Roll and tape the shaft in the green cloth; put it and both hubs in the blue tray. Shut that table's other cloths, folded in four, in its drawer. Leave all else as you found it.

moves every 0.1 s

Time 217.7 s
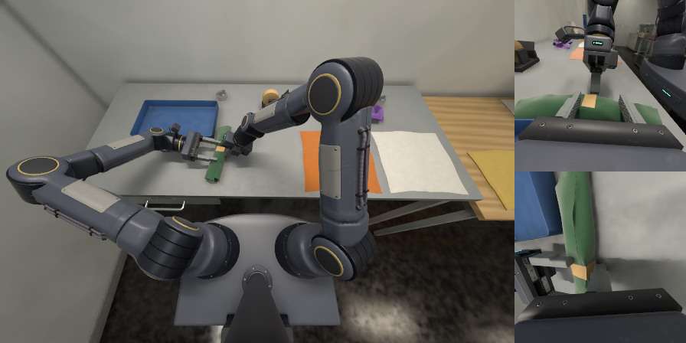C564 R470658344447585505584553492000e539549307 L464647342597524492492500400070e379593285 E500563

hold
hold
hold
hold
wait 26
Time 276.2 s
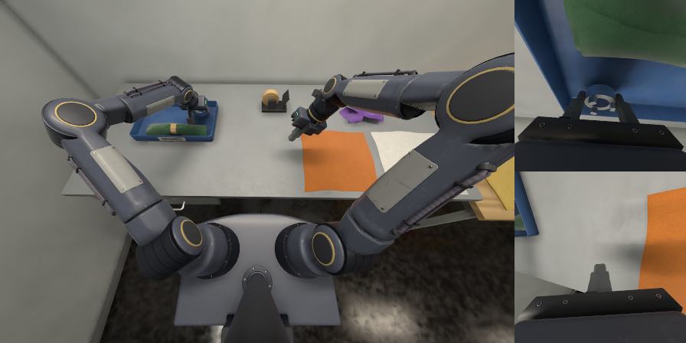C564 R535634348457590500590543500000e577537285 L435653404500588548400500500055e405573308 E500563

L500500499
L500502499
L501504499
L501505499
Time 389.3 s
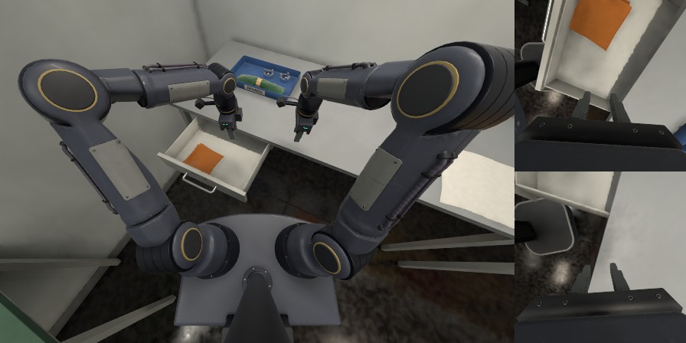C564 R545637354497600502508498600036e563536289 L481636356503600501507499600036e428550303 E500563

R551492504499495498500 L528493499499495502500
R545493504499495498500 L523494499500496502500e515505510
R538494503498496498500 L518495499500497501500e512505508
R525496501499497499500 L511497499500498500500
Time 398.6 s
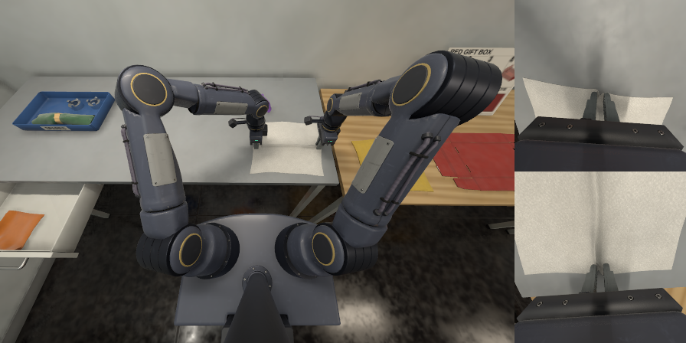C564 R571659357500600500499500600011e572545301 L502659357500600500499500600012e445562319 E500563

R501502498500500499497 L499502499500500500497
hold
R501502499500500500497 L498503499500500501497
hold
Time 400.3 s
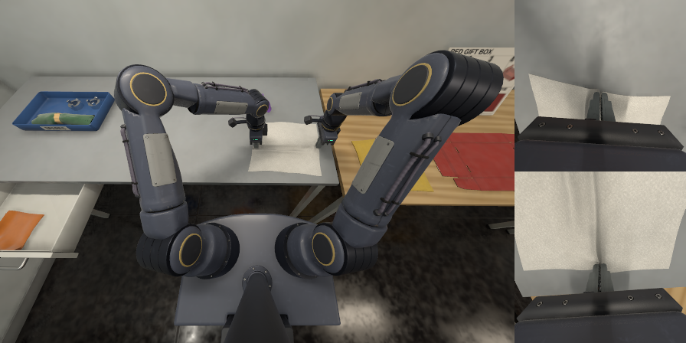C564 R571658357500600500499500600002e571545300 L502658357500600500499500600003e445561318 E500563

R494476504 L494476503500500500500
R493473504 L493473504
R492473505 L492473504
R490473508 L490473507e491495494
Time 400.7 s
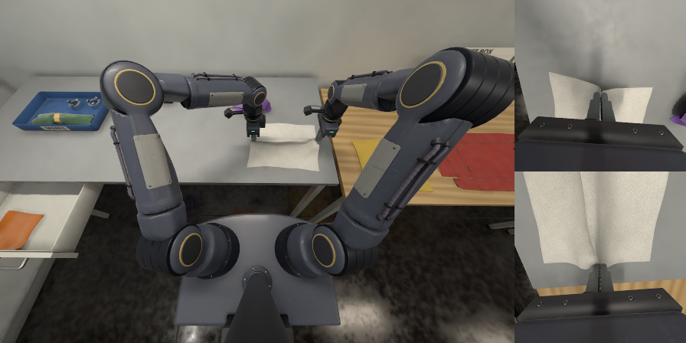C564 R568648359500600501499499600002e571541296 L499648359500600500499500600002e442557315 E500563

R488474510 L488474510501500500500e490496495
R484474513502500500500 L484474513502500500500
R482474514 L482474514502500500500
R480474515502500500500 L480474515502500500500
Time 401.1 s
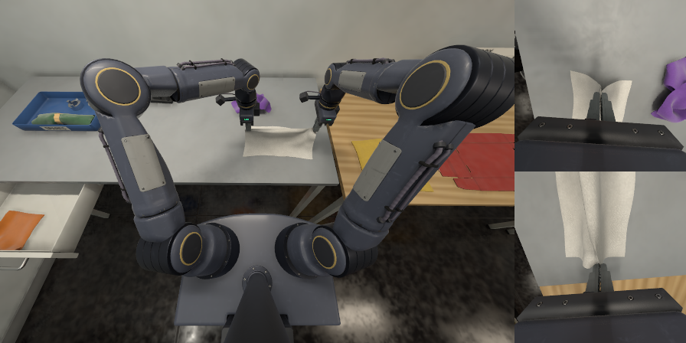C564 R562637364500600502499498600002e568540295 L493637364500600502500498600002e438555312 E500563

R480475516503500500500 L480474516503500500500
R481475516e487500503 L480475516503500501500
R481475516503500499500 L480476516503500501500
R481479516 L481480516
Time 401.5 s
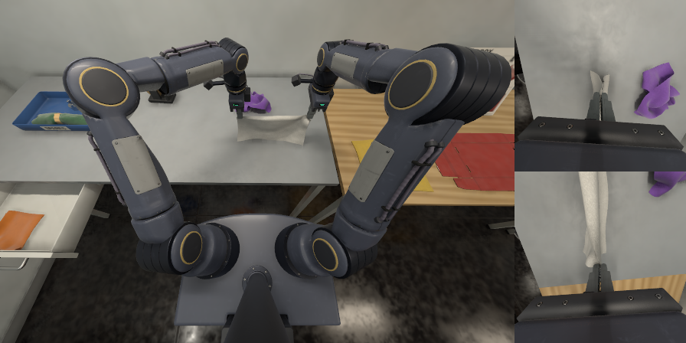C564 R554627371500600506499494600002e564540295 L485627371500600506500494600002e435553309 E500563

R481484516502500500500 L481484516502500500500
R481489516503500500500 L481489515503500500500
R481492516503500500500 L481492516
R481494515503500500500 L481494516503500500500
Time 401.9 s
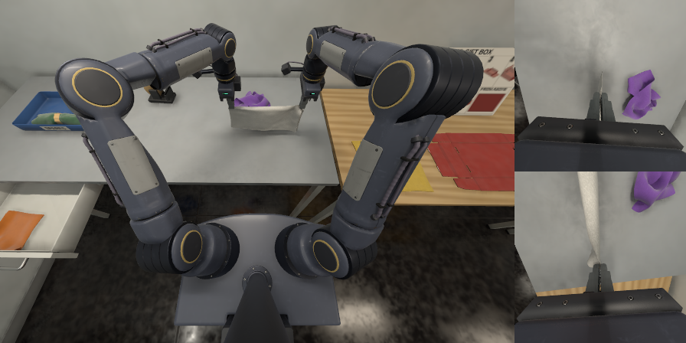C564 R546622378500600509499491600002e559541299 L477621378500600509500491600002e433553309 E500563

R481495516 L481495516
R481494516503500500500 L480495515503500501500
R482495515503500500500 L482496514503500501500
R485500509503500500500 L485500508503500500500
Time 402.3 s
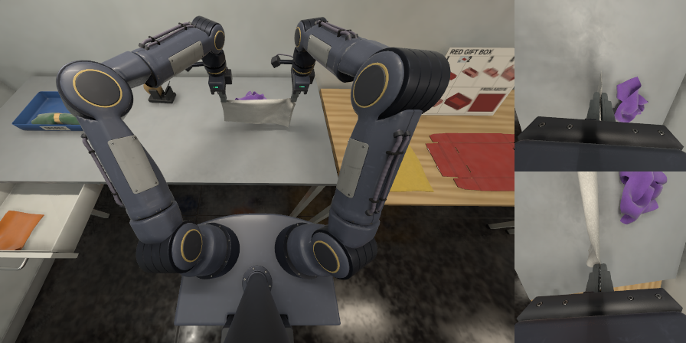C564 R538620385500599512499488599002e555544303 L469620385500599513500487599002e431555309 E500563

R489505502503500500500 L489506501503499500500
R495508495503500500500 L495508495
R499509491 L498509491502500500500
R501510489502500500500 L500509490502500500500
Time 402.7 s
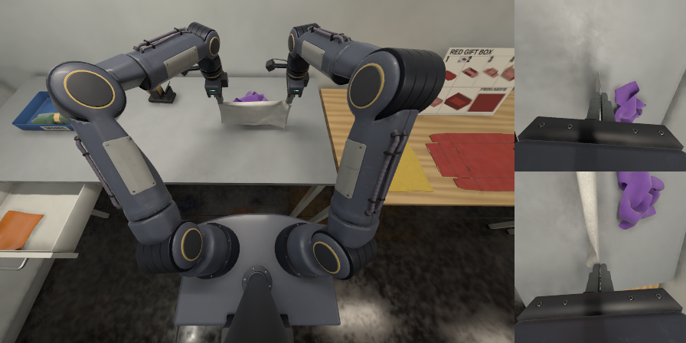C564 R535623385500599516499484599002e554543302 L466623384500599516499484599002e428554307 E500563

R501509488502500500500 L500508488502500500500
R501509484502500500500 L500509483502500500500
R500509479502500500500 L500510479503500500500
R500510476503500500500 L500511476
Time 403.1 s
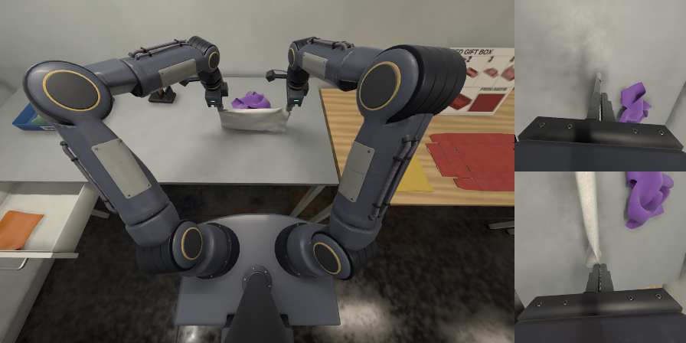C564 R535627379500598518499482598002e555540297 L466627378500598519499481598002e426550302 E500563

R501512475503500500500 L500511475502500500500
R500513475 L501513475502500500500
R501514476501500500500 L500514476e494496490
R501515476 L500515476e494497492
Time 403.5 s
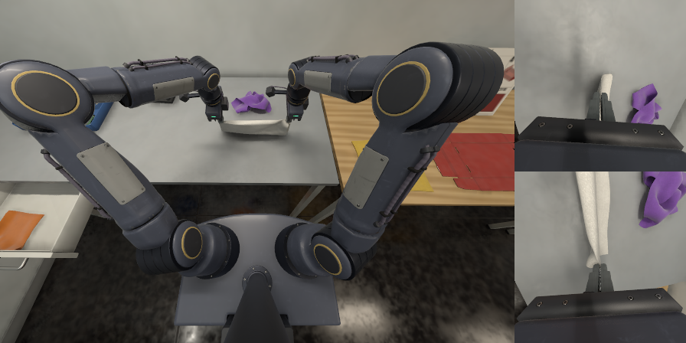C564 R535633369500598522499478598002e557537291 L466633368500598522499478598002e423547296 E500563

R500516477501500500500 L500515477501500500500
R500516478 L500516478
R500515479 L500515479
R500514480501500500500 L500514480
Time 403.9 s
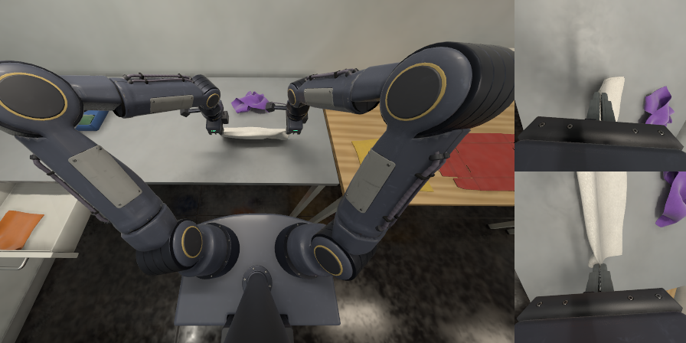C564 R535639360500597523499477597002e558535288 L467640359500597523499477597002e422545293 E500563

R501514481 L500514481501500500500
R501515481 L500514481
R500514481 L500514482
R500513483501500500500 L500513484
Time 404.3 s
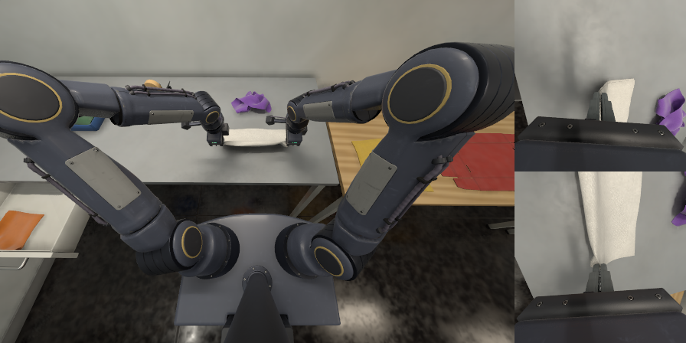C564 R535646352500597523499477597002e557534286 L467646352500597523499477597002e422544291 E500563

R501511485 L500511485501500500500
R501509486 L500509486
R500507487 L500507487
R500508488 L500507488
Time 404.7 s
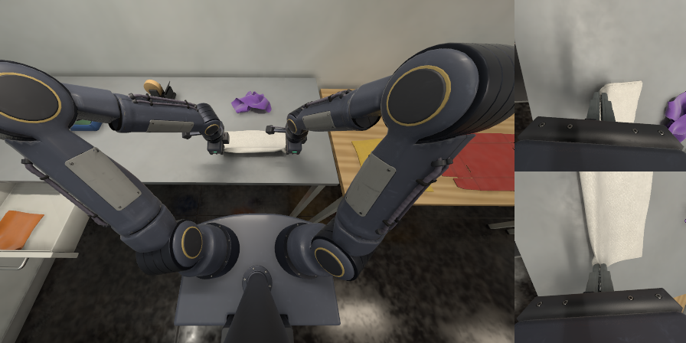C564 R535650347500597524499476597002e556534285 L467650347500597524499476597002e423543291 E500563

R501508488 L500507488
R501506489 L500506489
R500505491 L500505491
R500503494 L500503494
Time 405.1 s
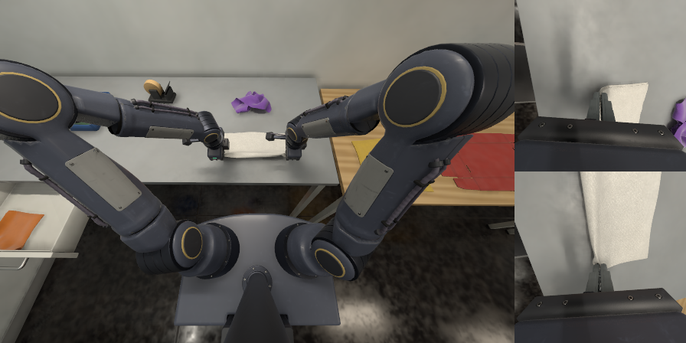C563 R535653343500597524499476597002e555534285 L467653342500597524499476597002e423543290 E500563

hold
hold
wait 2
L500499499500500501500
R502499500 L501499500
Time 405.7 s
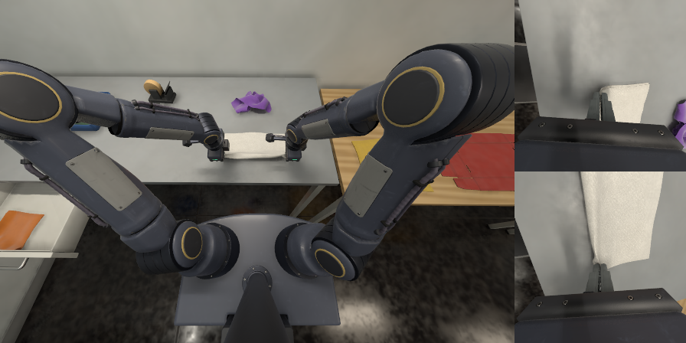C564 R535653342500597524499476597002e555534285 L467653342500597524499476597002e424543290 E500563

hold
hold
hold
R500500499500500500538 L500500499500500500538
hold
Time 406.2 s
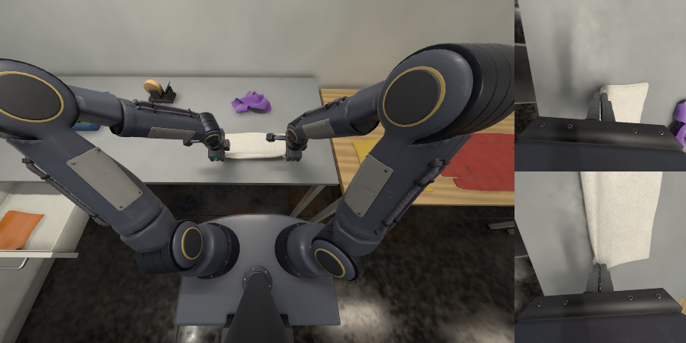C564 R536653342500597524499476597002e555534285 L467653342500597524499476597002e424543291 E500563

hold
L500499499
hold
hold
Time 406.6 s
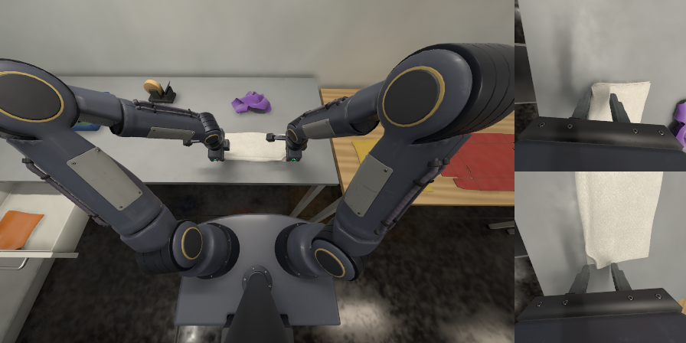C564 R536653342500597524499476597040e555534285 L467653342500597524499476597040e424543291 E500563

hold
hold
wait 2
R500494498499500500500 L500495499499500500500
R500489498498500500500e503497493 L500489498498500500500
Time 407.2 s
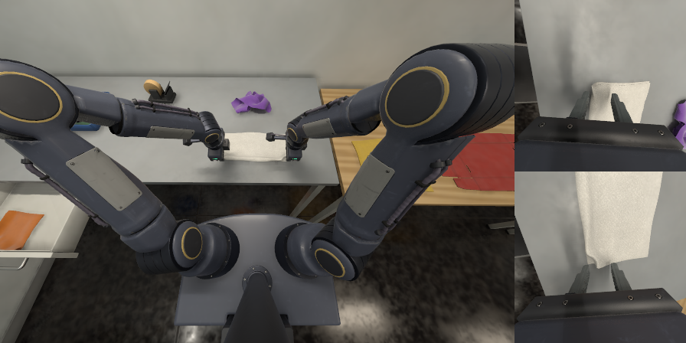C564 R536652342500597523499477597040e555533285 L467652342500597523499477597040e424543290 E500563

R500481499497500500500 L501481498497500500500
R498477500495499500500 L504478497496499500500
R495480502495496500500 L506481498496496499500
R492488504496491499500 L508488498497492498500
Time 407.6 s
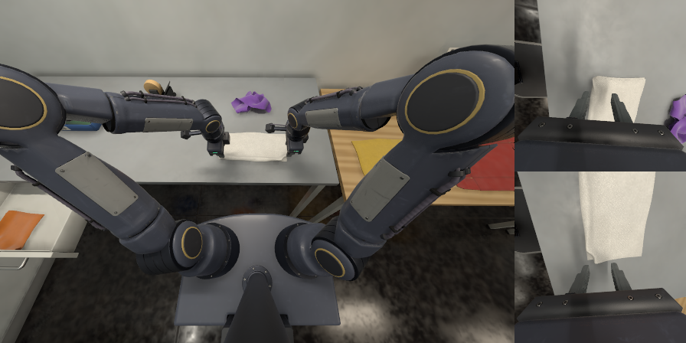C563 R534644343499598517495483598040e559532282 L468645341500598518495482598040e423541287 E500563

R490494507497486499500 L510493499498487498500
R488497509497482500500 L511496499499483497500
R487499511497481500500 L512498498500481497500
R485500512497481500500 L513499498500481497500
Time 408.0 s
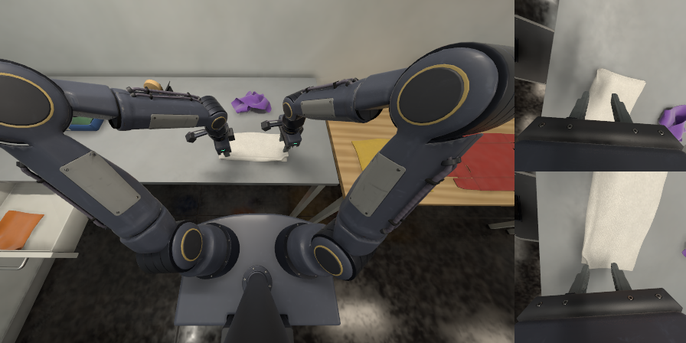C564 R529643347496599512470487595040e559534286 L473643341500599517471484594040e425540288 E500563

R484500512497481500500 L514500498500481497500
R485500511497481499500 L514500499500481497500
R485500511498481499500 L514500499500481497500
R485500512498481500500 L515500499500481497500
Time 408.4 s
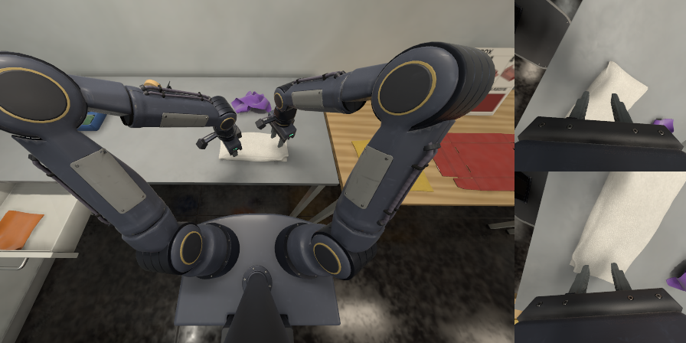C564 R522644352495600507445491583040e558538293 L479643341499599516446486583040e430540290 E500563

R486500512497481500500 L514500498499481497500
R485500512497481500500 L515500498499481497500
R485500512497481500500 L514500499500481497500e509502508
R485500512498481500500 L515500499500481497500
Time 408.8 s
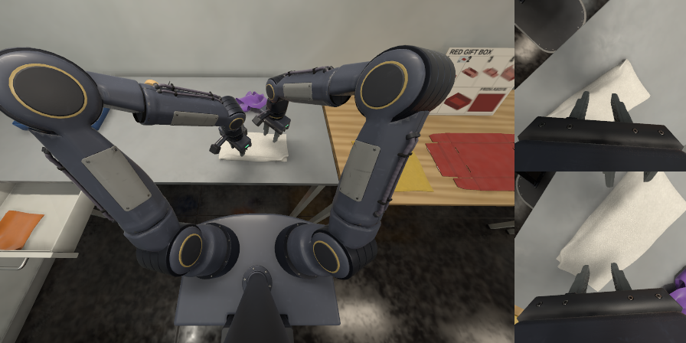C564 R516644358494600500424495565040e556543301 L485644341499599515424489564040e434540293 E500563

R485500512498481500500 L515500498500481497500
R486500512497481500500 L514500498500481497500
R486500511497481500500 L514500498500482497500
R485500512497480500500 L515499499500481497500
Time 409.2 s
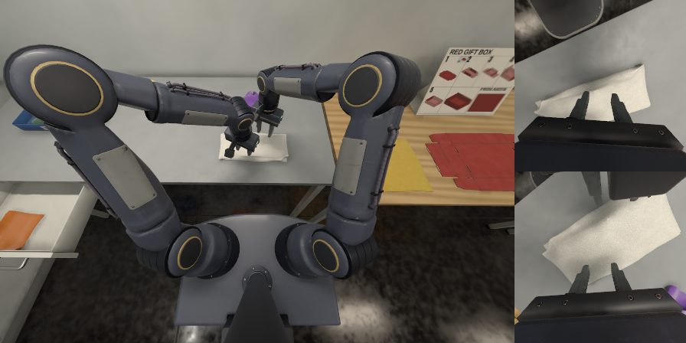C564 R510644363495600494409498542040e553549308 L491644340499599515409493541040e439540295 E500563

R485500512498481499500 L515499499500481497500
R486500511498481499500 L514500498500481497500
R486500511497481500500 L514500498500481497500
R487500512497482500500 L514500499500482497500
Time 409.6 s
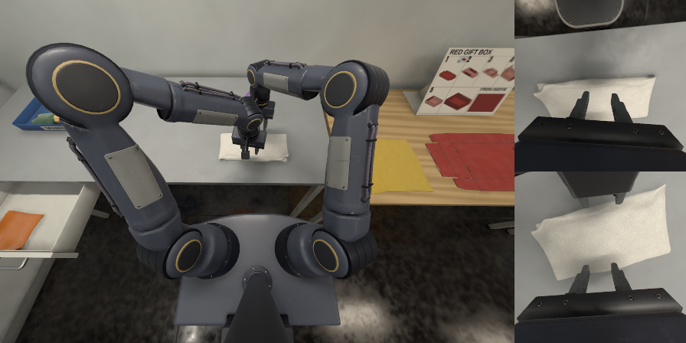C564 R504644368498599489401500515040e549556315 L497644340499599515401497514040e445540296 E500563

R488500511498484500500 L512500499499484497500
R490499508498486500500 L510500498500487498500
R493499505499490500500 L507499499500491499500
R496500502499494500500 L505499499500494499500
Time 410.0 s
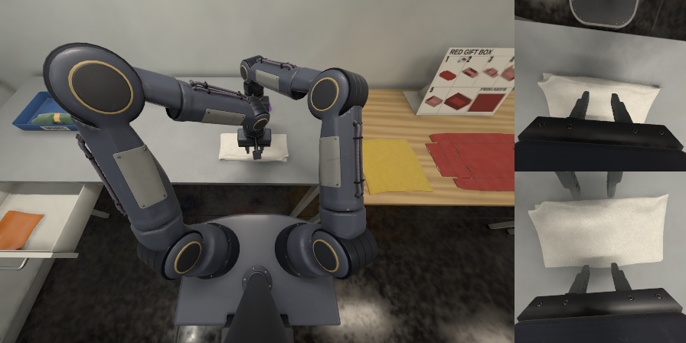C564 R500644372500599486400500497040e544562319 L501644340499599514400499497040e449540296 E500563

R498500501
hold
R500499499
hold
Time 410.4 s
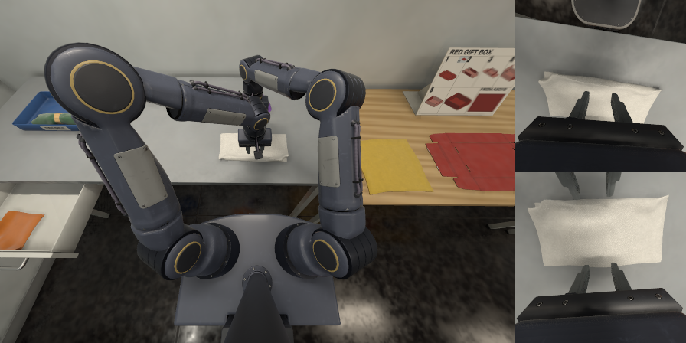C564 R500644372500599486400500496040e544563320 L501644340499599514400500496040e449540296 E500563

hold
hold
R500503498 L500503499
R499507497 L499507500500501500500
R499513496500502500500 L497514501500502500500
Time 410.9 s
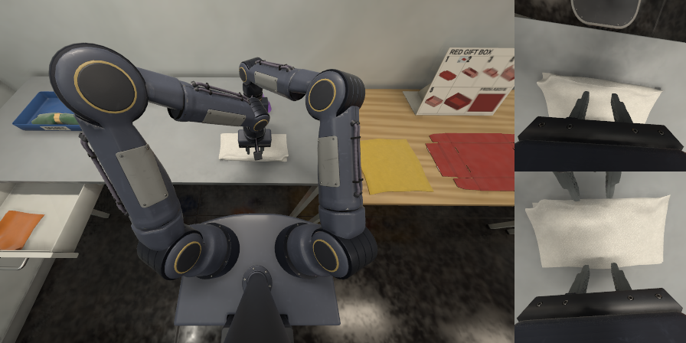C564 R499647371500599486400500496040e544563320 L501646340500599514400500497040e449541297 E500563

R498518495501503500500e495503501 L495518501500502500500
R498520494501503500500 L494520501500502500500
R497517494500502500500 L495518501500502500500
R499513496 L497514500500502500500
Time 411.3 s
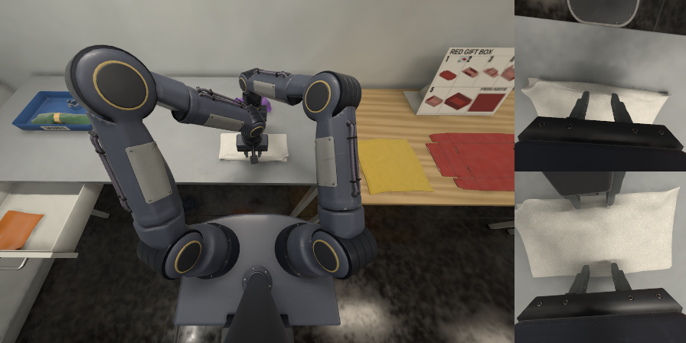C564 R499654369500599486400500500040e542564320 L499654341500599513400500500040e450543301 E500563

R500510497 L499510500
R500508498 L500507499
R500507499 L500507499
R500507499 L500506499
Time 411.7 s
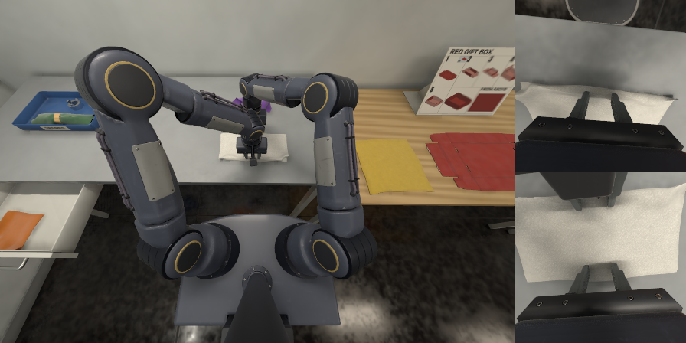C564 R498658369500599486400500500040e542566321 L498658341500599513400500500040e451544302 E500563

R500505499 L500505500
R500503499 L500503499
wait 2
R500501499500500500497 L500501499500500500497
hold
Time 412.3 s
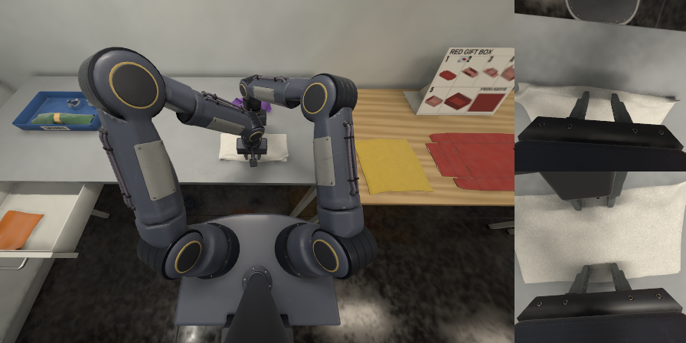C564 R498659369500599486400500500040e542566322 L498659341500599514400500500040e452545303 E500563

hold
hold
R500501499500500500497
L500501499500500500497
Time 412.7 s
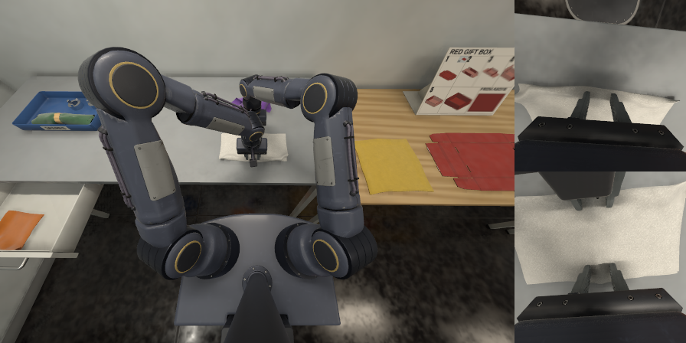C564 R498659369500599486400500500034e542566322 L498659341500599514400500500038e452545303 E500563

R501501499500500500497
L500501499500500500497
R501501499500500500497
L500501499500500500497
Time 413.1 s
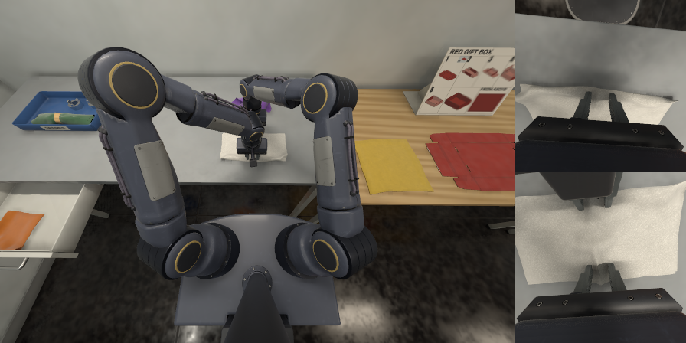C564 R498659369500599486400500500029e542566322 L498659341500599514400500500032e452545303 E500563

R500501499500500500497
L500501499500500500497
R500501499500500500497
L500501499500500500497
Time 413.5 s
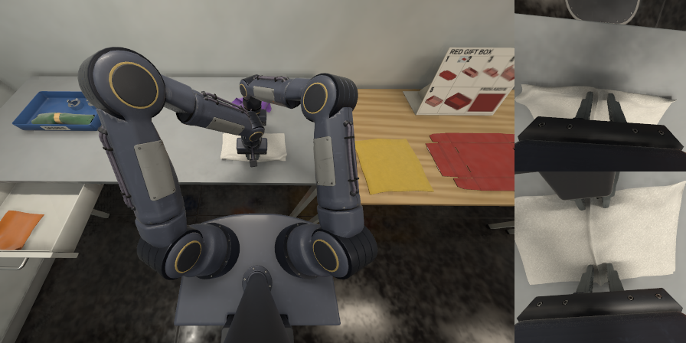C564 R498659369500599486400500500023e542566322 L498659341500599514400500501027e452545303 E500563

R501501499500500500497
L500501499500500500497
R500501499500500500497
L500501499500499500497
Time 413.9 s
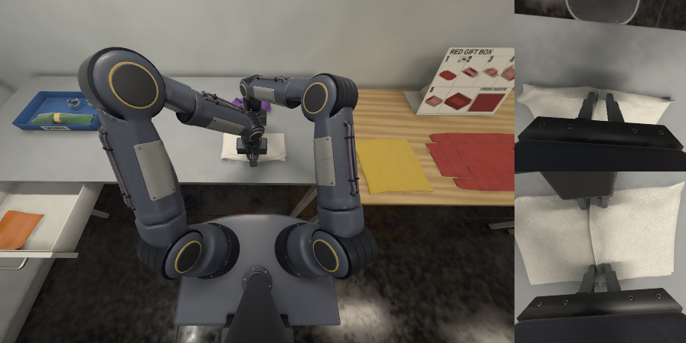C564 R498659369500599486400500500018e542566322 L498659341500599514400500501022e452545303 E500563

R500501499500500500497
L500501499500500500497
R501501499500500500497
L500501499500500500497
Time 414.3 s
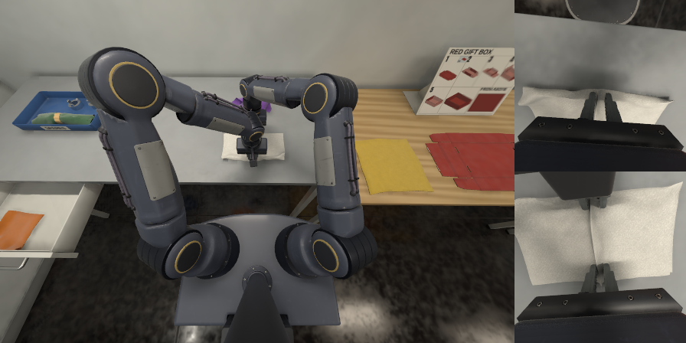C564 R498659369500599486400500500012e542566322 L498659341500599514400500500017e452545303 E500563

R501501499500500499497
L501501499500500500497
R500501499500500500497
L500501499500500500497
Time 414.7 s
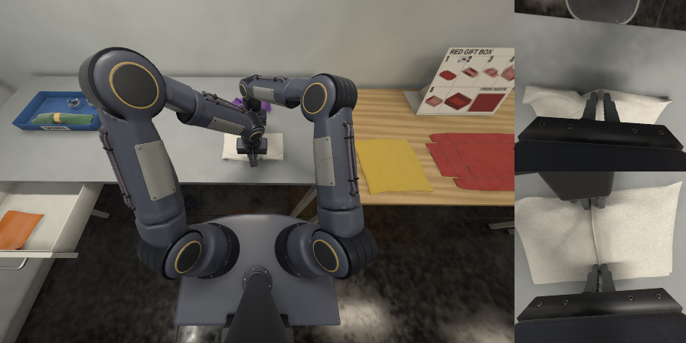C564 R499659369500599486400500500005e542566322 L498659342500599514400500500012e452545303 E500563

hold
L500501498500500500497
hold
R500501499500500500508
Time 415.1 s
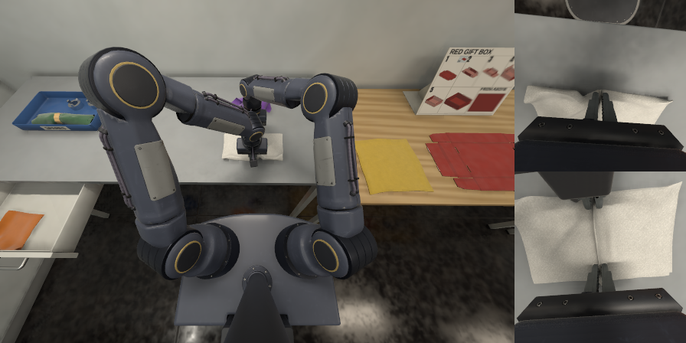C564 R498659369500599486400500501006e542566322 L499659341500599514400500500006e452545303 E500563

hold
hold
hold
hold
hold
hold
R500501499500500500490
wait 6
R500497498 L499496499
